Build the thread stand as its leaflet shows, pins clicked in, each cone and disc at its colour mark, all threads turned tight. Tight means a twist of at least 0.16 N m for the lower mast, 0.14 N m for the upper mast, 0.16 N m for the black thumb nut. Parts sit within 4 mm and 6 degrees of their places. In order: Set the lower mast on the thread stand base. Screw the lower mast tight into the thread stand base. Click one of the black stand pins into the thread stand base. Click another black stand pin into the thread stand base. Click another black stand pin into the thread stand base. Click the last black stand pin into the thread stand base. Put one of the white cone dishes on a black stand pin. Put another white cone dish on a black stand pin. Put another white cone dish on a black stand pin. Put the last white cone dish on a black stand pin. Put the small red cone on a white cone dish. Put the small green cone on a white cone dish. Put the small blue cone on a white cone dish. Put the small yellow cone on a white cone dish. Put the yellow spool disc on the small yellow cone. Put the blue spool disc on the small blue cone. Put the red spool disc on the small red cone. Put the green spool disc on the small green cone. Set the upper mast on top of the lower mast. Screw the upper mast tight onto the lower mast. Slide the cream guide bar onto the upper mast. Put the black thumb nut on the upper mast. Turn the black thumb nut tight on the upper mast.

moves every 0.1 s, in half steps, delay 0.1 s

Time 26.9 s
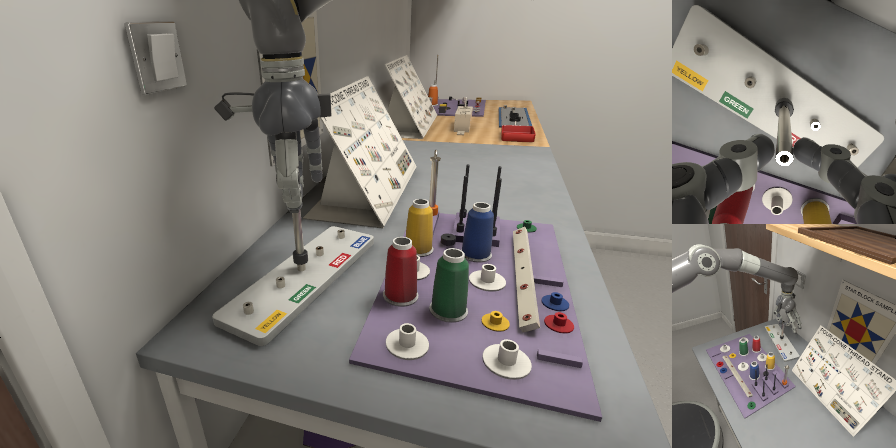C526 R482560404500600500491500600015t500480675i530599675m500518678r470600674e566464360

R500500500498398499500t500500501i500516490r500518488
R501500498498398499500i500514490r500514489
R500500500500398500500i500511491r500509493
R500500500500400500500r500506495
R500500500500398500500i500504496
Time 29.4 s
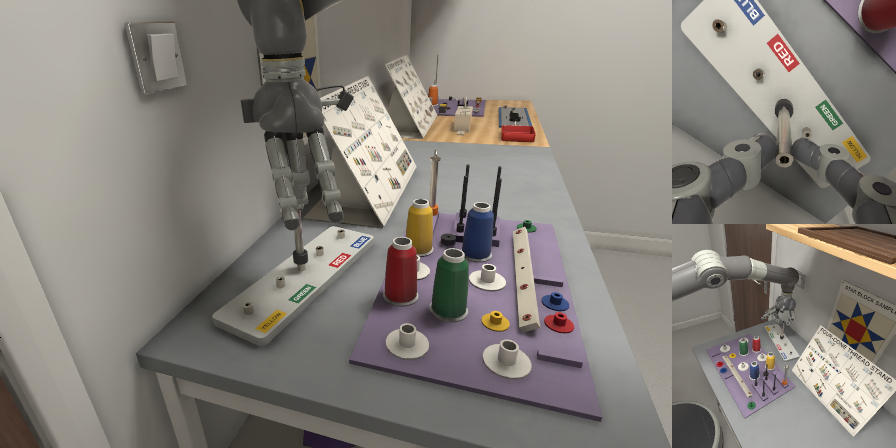C526 R482560405500600500529500404011t500482676i530624657m500517678r470625657e574466378

R501500498t500506497i500497502m500491496r500498502
R501500498500508500500t500511495i500493506m500484493r500494505
R500500500500544500500t500515493i500493506m500479490r500492507e499502502
R500498500500580500500i500492506r500492506
R500500500500596500500i500492506m500480491r500492506e487490473
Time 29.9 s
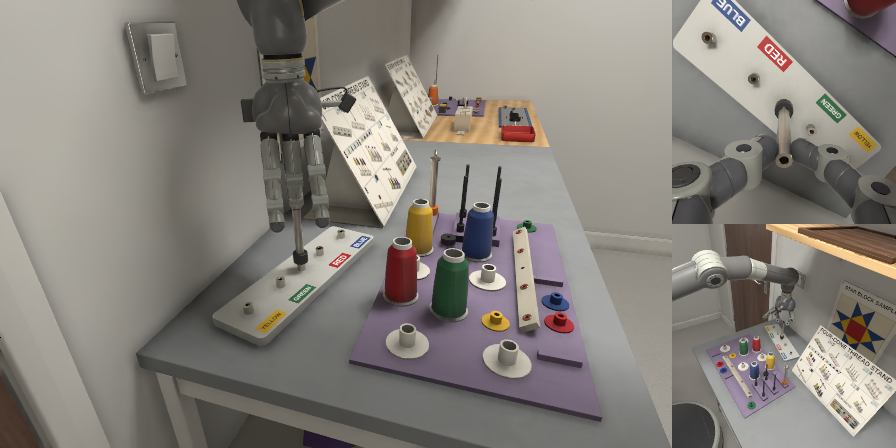C526 R482560404500600500506500400008t500483675i530618662m500515677r470619662e574466378

R500498500500600500500i500492506r500492506e483486463
R500498500500602500500i500492505r500492505
R500498500500602500500i500492505r500492505
R500498500500602500500i500492505r500493505
R500498500500602500500i500492505r500492505
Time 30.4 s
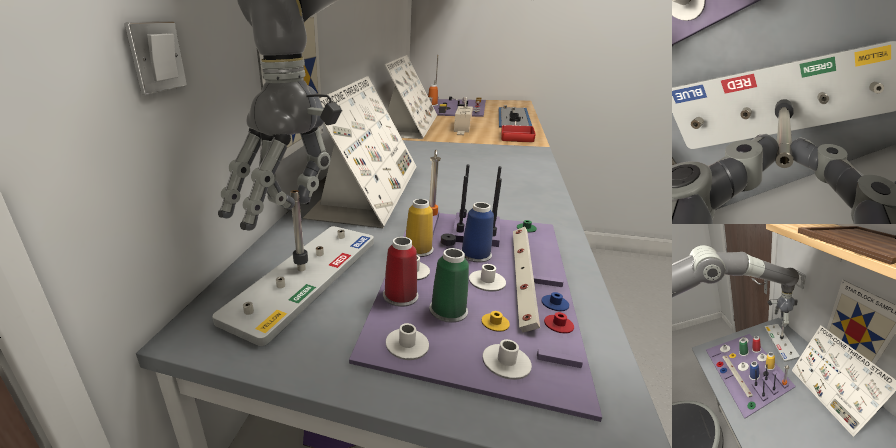C526 R482560404500600500421500439008t500484675i530606671m500515677r470607670e571464372

R500498500500602500500i500493504r500494503
R500498500500602500500i500496502r500500499
R502498501500602500500r500500499
R502498501500602500500i500498500r500497501
R501498503501602498500i500498501r500494503
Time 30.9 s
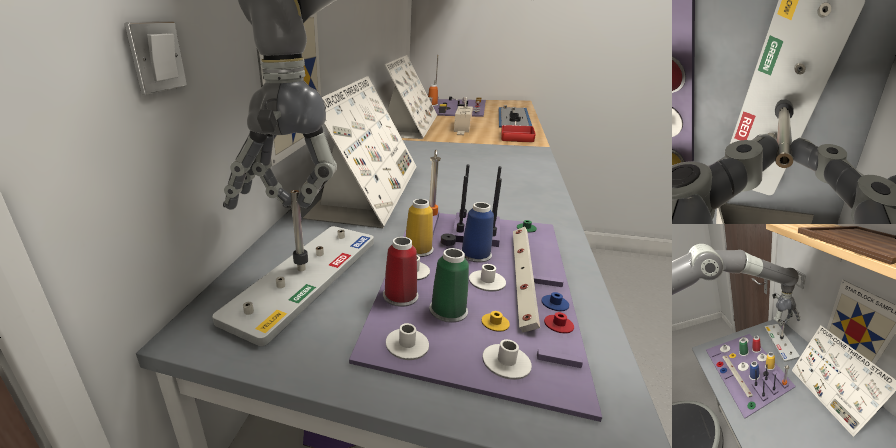C526 R482560404500600500405500532008t500484675i530599675m500515677r470602673e569463367

R502498501501602498500t500514495i500497501r500493503
R502498501500602500500
R502498501500602500500
R502498501500602500500
R502498501500602500500
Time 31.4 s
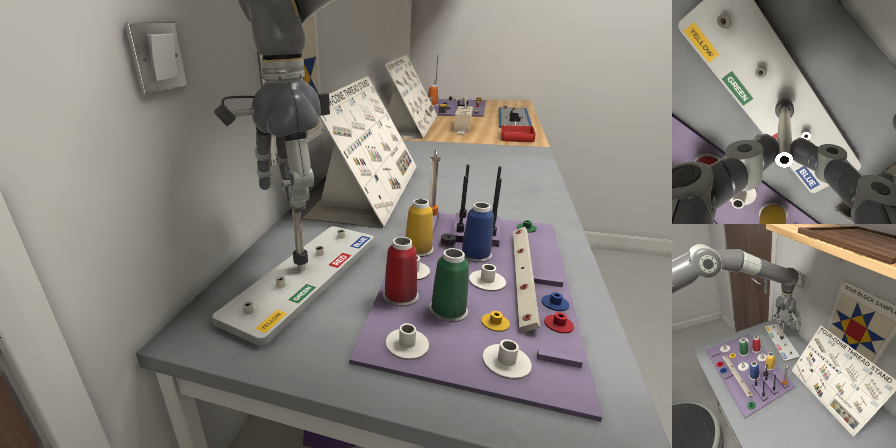C526 R481560404500600500475501597008t500484676i530595676m500515677r470594676e566464362

R502498501500602500500
R502498501500602500500
R502498501502602501500
R502498501501602498500
R502498501500602500500
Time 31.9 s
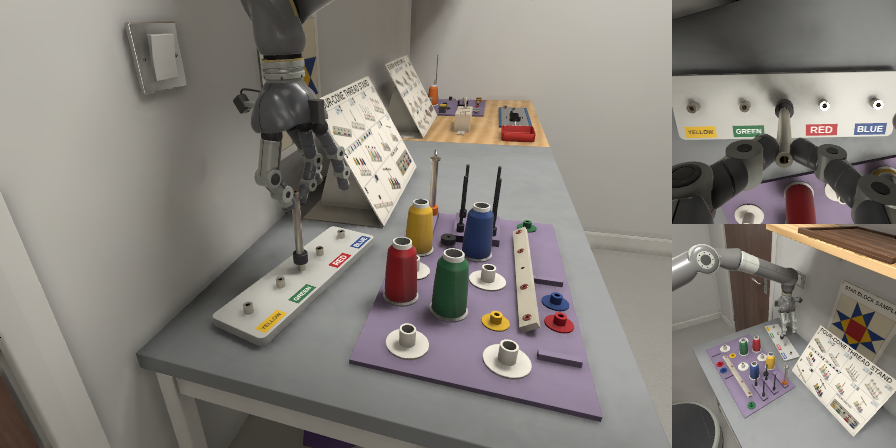C526 R481560404500600500567500574008t500484676i530595676m500515677r470594676e564464357

R502498501500602500500
R503498499500598500500
R503498499501566498500
R503498499500526500500
hold
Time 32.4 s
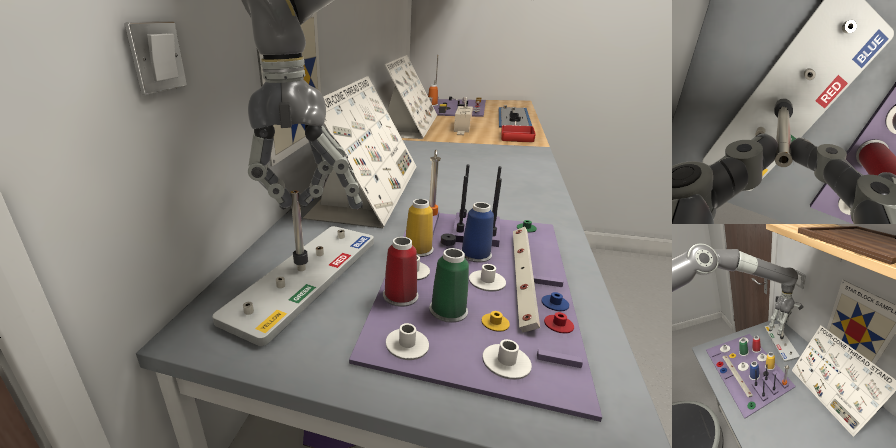C526 R481560405500600500600500504007t500483676i530595676m500514677r470594676e562466353

hold
Rt500512494i500499500m500484493
R502498501501490498500t500505498m500493498
R502500501500452500500t500499500i500501500m500501500
R502500501500412500500t500498500i500501500m500502500
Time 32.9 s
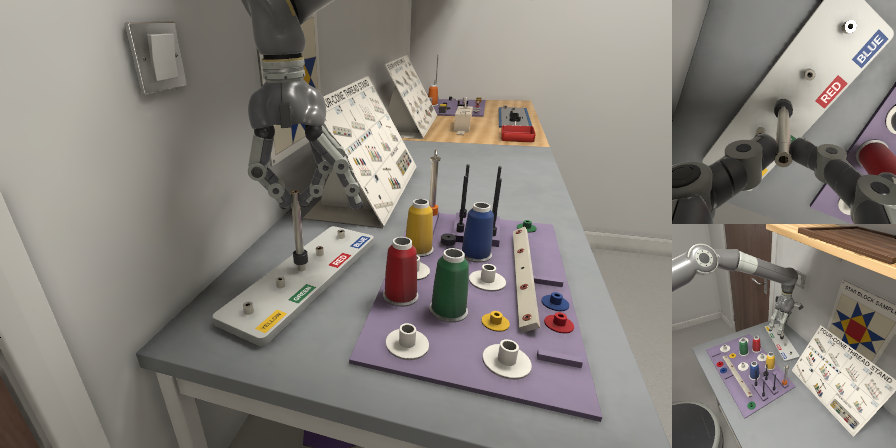C526 R482560405500600500599500511008t500483676i530594676m500515677r470594676e562466353

R502500501500396500500t500497500m500503500
R501502498500396500500m500502500
R501500498500398500500m500501500
R500498500500398500500m500499500
R500498500500398500500
